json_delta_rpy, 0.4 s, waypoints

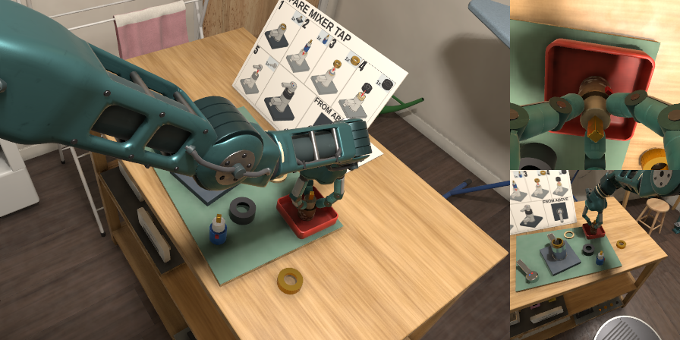R 592 -109 74, 0 0 -100, -68 -74 0, 24, tips 0 -19 152, 17 10 152, -19 11 152. Base. Camera 24 -325 778, 57 36 -73, 62 -78 9

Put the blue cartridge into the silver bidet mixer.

{"arm": {"position": {"x": -20.5, "y": 12.9, "z": 48.2}, "rotation": {"roll": 0.0, "pitch": -0.1, "yaw": -9.2}, "grip": 0.32, "thumb": {"thumb_x": 0.0, "thumb_y": -11.5, "thumb_z": 0.0}, "index": {"index_x": 10.2, "index_y": 6.1, "index_z": 0.0}, "middle": {"middle_x": -9.8, "middle_y": 6.0, "middle_z": 0.0}}}
